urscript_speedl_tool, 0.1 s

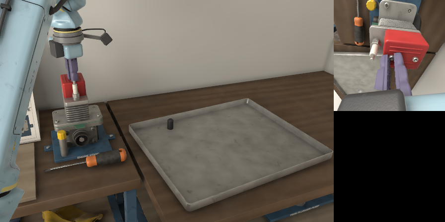R -226 300 722, 0 100 0, -66 0 75, 7. Base. Camera 507, 1 48 88, 100 -3 0

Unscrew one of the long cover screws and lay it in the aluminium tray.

speedl(in_tool([0.000, 0.000, 0.000, 0.00, 0.00, 0.00]), a=5)
rq_move(255)
set_base([0.000, 0.000, 0.00])
